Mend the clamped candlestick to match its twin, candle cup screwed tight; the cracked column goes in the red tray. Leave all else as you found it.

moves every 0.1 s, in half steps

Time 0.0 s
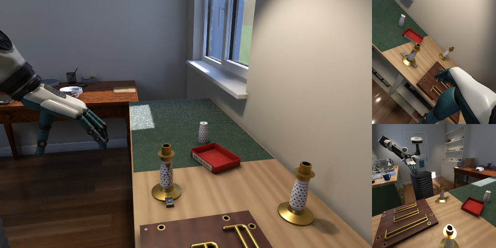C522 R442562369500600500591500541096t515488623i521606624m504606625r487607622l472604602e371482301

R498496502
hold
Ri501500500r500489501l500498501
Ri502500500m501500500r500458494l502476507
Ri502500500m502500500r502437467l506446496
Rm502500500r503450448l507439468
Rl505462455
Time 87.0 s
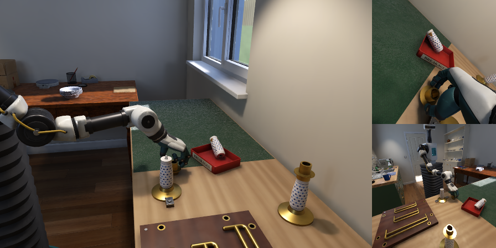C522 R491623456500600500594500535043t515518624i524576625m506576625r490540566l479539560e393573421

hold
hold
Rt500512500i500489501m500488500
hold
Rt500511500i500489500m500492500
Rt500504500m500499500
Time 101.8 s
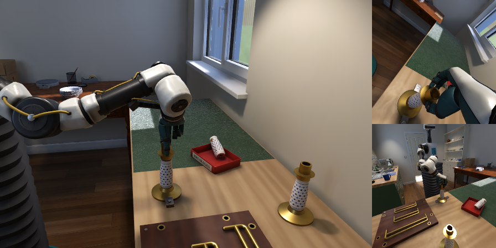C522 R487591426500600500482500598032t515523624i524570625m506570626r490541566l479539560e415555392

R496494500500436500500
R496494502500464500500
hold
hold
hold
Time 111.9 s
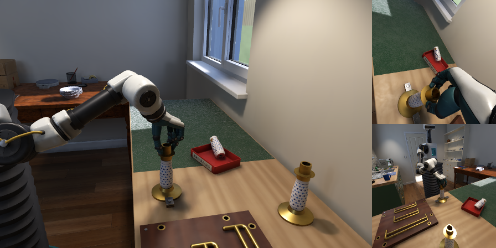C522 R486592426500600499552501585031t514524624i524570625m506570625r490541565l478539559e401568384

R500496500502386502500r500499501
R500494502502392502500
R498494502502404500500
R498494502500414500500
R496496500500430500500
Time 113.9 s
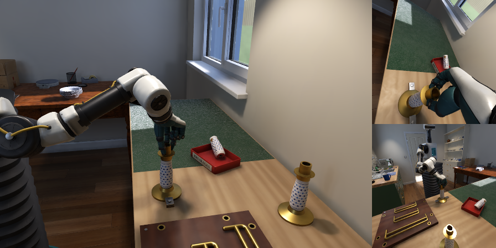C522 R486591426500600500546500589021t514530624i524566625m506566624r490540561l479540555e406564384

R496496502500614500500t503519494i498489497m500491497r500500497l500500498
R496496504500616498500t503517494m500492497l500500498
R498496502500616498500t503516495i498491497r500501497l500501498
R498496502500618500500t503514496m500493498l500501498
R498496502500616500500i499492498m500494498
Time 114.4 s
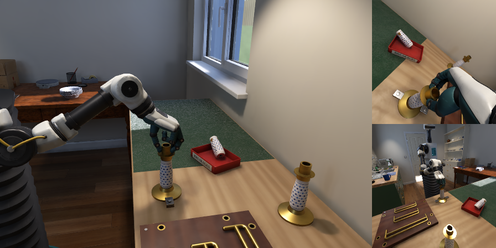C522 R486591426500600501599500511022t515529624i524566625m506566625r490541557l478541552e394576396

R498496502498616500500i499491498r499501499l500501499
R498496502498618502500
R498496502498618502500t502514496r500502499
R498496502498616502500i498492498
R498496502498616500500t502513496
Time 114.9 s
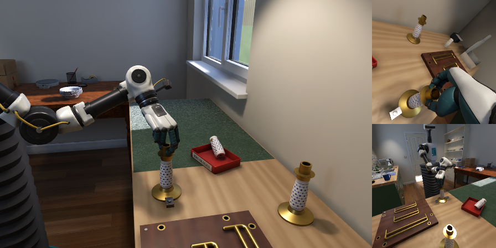C522 R486591427500600501565501424022t515529624i524566625m506566625r490543556l478542551e397571420

R498496500498614500500
R498496500498586500500i499493498m500495498
hold
R496496500500512500500t503515496i499492498m500494498r499500500
hold
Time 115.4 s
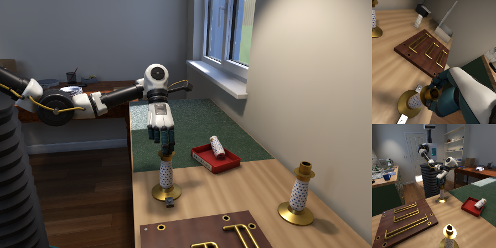C522 R487592427500600500521500402022t514529624i524565625m506566625r490543556l478542551e405560428

hold
R496496500500492500500t502511498i499495499m500496499
R496496500500482500500t500502500i500499500m500499500
R496496500500456500500t500498500i500501500m500502500
R498496500500428500500t499496500i500503500m500504500
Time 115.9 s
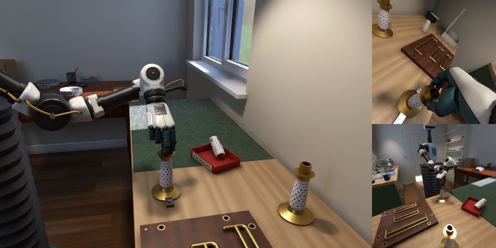C522 R486591426500600500540500409025t515526624i524567626m506567625r490543556l478542551e403563427

R498498500500402500500i500503500
R496498500500386500500
R496496500500378500500r500500502l500499501
R496494500500376500500t500499500i499501500r501498506l500500503
R498496500502378500500r500499505l500499504
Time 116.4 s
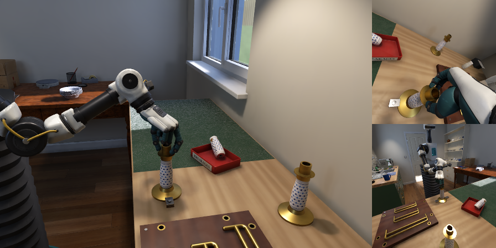C522 R486591426499600499598500482031t514524624i524570626m506570625r490541560l478541553e393576410

R498496500502378500500m501501500r500499502
R498496500502380500500r500498503l501498504
R498496500502380500500r500498504
R498496500502384500500l501499503
R498496500502386500500
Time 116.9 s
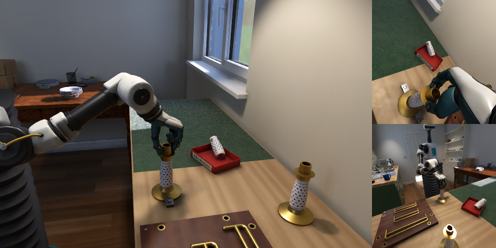C522 R486592426500600499568501574032t514524624i523570626m507571625r490539565l479539558e399570386

R498496500502386500500r500501501l500500502
R500496500502386502500r500501501l500500501
R500494500502392502500
R500494502502404500500
R498494502500414500500
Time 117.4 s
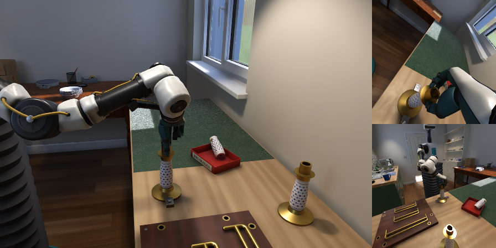C522 R487592426500600500485500599032t514524624i523570626m507571625r490540566l478539560e415556392

R496494500500430500500
R494494502500458500500
hold
hold
hold
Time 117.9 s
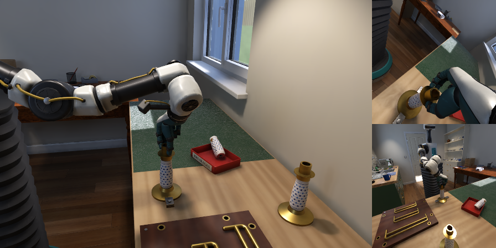C522 R487592426500600500461500592032t514524624i523570626m507571625r490540566l478539560e421547400

hold
Rt501504500i500495500m500497500
R498494502500502500500t501505500i500494500m500495500
R496494500500504500500t500505500
R496496500500508500500t500501500m499500500
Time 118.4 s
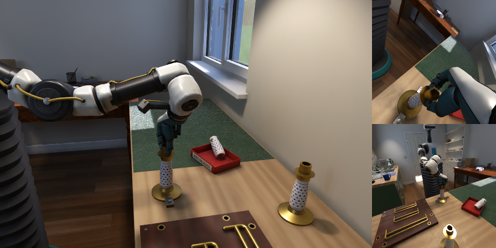C522 R487591426500600500463500593025t515526625i524566626m507567625r490540566l478539560e421547400

R496496500500520500500t501511497i499493498m500497498r500500499l501500499
R496496500500538500500t502519494i499489497m500492497r500500497l501500497
R496496500500564498500
R496496500500586498500i498489497r500500497l501500497
R494496500500600500500t503513496i498490497m499494498r500500497l501500497
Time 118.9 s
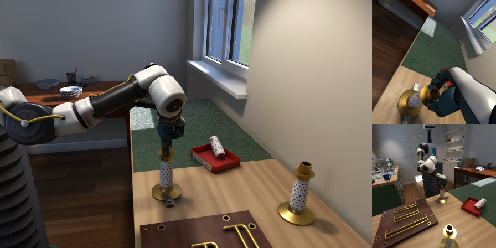C522 R487592426500600500510500599022t514529624i524565626m507566625r490540562l479539556e412558389

R496496502500610500500t503512497i498491497
R496496502500614500500t504513497r500500497l500500498
R496496502500616500500t504515496i498490497r500501497l500500498
R496496502500616500500
R496496502500616500500r500501498l500501498
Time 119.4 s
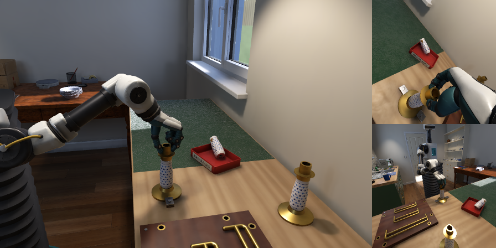C522 R486592426500600501587500548022t514529624i524565626m506566624r490541558l479539553e397572387

R496496502498616500500t504514496
R498496502498616500500r499501498
R498496502498618500500
R498496502498618500500r500501499l500501499
R498496504498618502500m500495499r500502499
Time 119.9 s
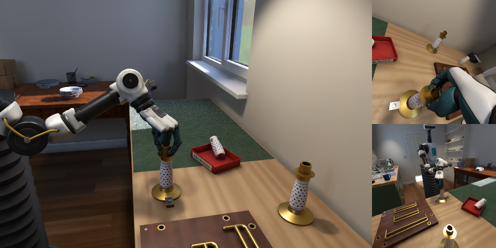C522 R486592426501600501589500454022t515528624i524565626m506565624r490542556l478541551e393575412

R498496504498616502500i498491497m500496499
R498496502498616502500l500501500
R498496502498616502500
R498494502498586502500
R496494502498544502500
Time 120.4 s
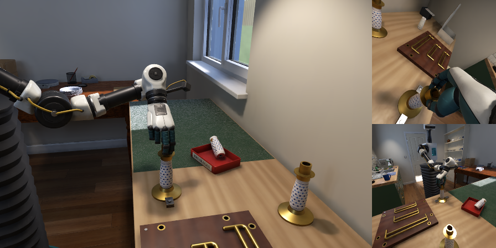C522 R487592426500600500524500403022t514528624i524565625m506565625r490543556l478542551e404561427

hold
hold
R496494502500494500500t503510498i499493499m500498499
R496494502500482500500t501504499i500497499m500499499
R496496502500456500500t500499500i500500499m500501500
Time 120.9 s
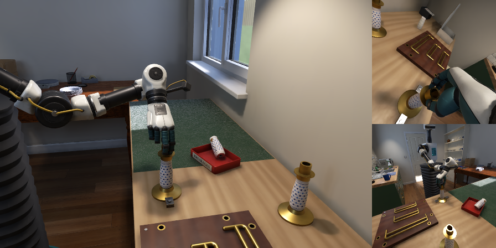C522 R486592427500600500530500404023t515528624i524566626m505566625r490543556l478542551e404561428

R496496502500428500500t499497500i500502499m500502500
R498496500500402500500t499496500i500503500m500503500
R496496500500386500500
R496498500500378500500r500499501l500500501
R496496498500376500500t500499500i500501500r500498504l501498503
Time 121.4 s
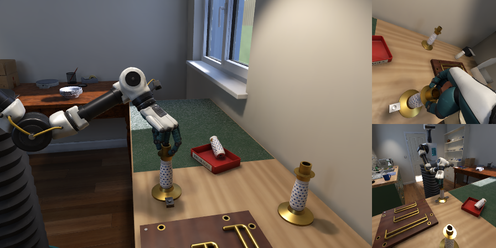C522 R486592427500600500593500463030t515524624i524569625m505569625r490543556l478542551e394574415

R498496498500378500500m501501501r500499503l501497504
R498496500500380500500r500498506l500499503
R498498500502380500500r500499504l500500502
R496498500502380500500l500500502
R496496500502382500500r500500502
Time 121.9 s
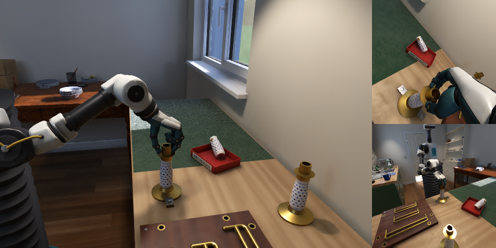C522 R486592426500600499580500560032t515523624i524570625m506570626r490540563l478540556e396573389

R498496500502386502500r500500502l500500502
R500496500502386502500r500500502
R500496500502386502500r500500502l501500502
R500494500502392502500
R498494500500406500500
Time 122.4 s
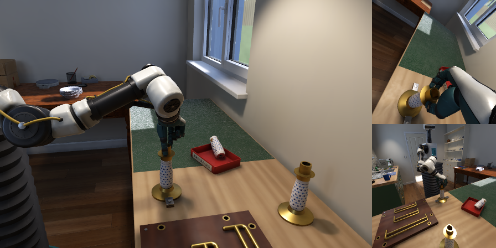C522 R487592426500600500500500600032t515523624i524570625m506570626r490540566l479540559e411559388

R498496500500416500500l500500501
R496496500500430500500
R496494502500456500500
hold
hold
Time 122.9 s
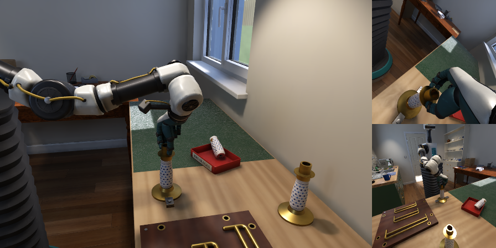C522 R487592426500600500461500592032t515523624i524570625m506570626r490540566l478540559e421546401

hold
hold
R496496500500500500500
Rt500505500i499495500m500494500
R496496502
R496496502500504500500i500495500
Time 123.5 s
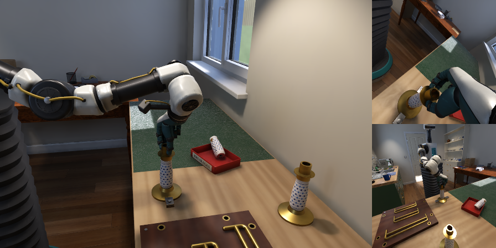C522 R487592426500600500461500592026t515526624i524567626m507567626r490540566l478540559e421546401

Ri500499500m500498499
R496496500500510498500t501513496i499495498m499494497r500500498l501500499
R496496500500524498500t503523493i498491497m499490496r500500497l501500497
R496496500500544500500i499490497
R496496500500568500500i499489497m500490496r500500497l501500497
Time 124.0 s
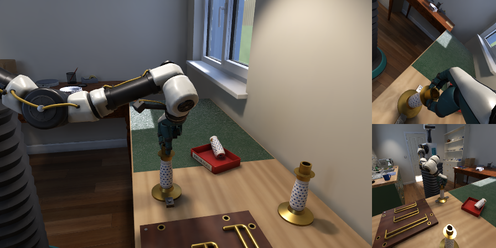C522 R487592426500600500476500597022t514528624i524565625m506565625r490540563l479540557e418552396

R496496500500588500500t503520494i499490497r500500497
R494496502500604500500t502518494l500500498
R494496502500612500500t503517495i498491498m500491497r500500497l500500498
R494496502500616500500t503516495i498492498m500492497l500500498
R496496502500616498500t504515496r500501497l500501498
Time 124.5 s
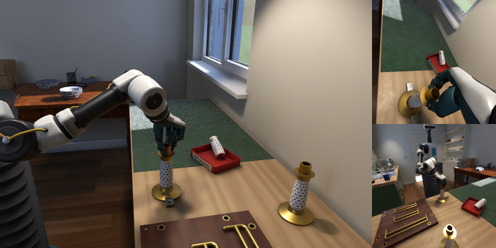C522 R487592426500600500549501587021t513528624i524565625m506565625r490540560l479540554e402567384

R496496504500616498500t504514496m500492497l500501498
R496496504500616500500i499493498
R496496502500618500500t504513497m500493498r499501499l500501499
R496496502498618500500l500501499
R496498504496616500500t504512497r500501499
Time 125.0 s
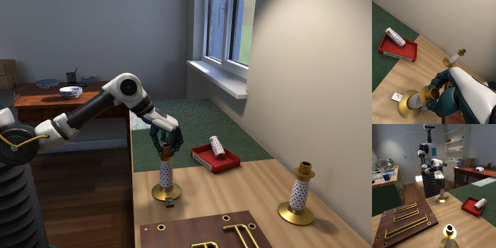C522 R486592426500600501600500497022t514528624i524565625m506565625r490541557l478541551e393577403

R496498504498616502500r500501499
R498498504498616502500t503511497i498494498m500494498r500502499
R498496504498618502500
R498496504498618502500
R498496504498612502500t504513497
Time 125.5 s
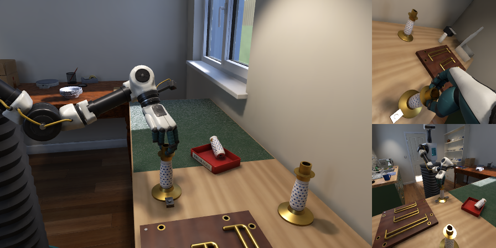C522 R486592426501600501562500421022t514528624i524565625m506565625r490543556l478542551e399568424

R496496504498578502500t504514496i499493498m500493497
hold
hold
Rt504515496i499492498
hold
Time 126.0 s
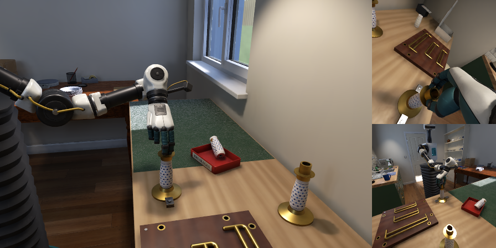C522 R486592426500600500522500402022t515528624i524566625m506565625r490543556l478542551e405560428

R498496502500498500500t502509498i499495499m500496499
R498496502500492500500t500501500i500499500m500499500
R498496502500474500500t500498500i500502500m500502500
R498496502500444500500t500496500i500504500m500503500
R496498500500416500500
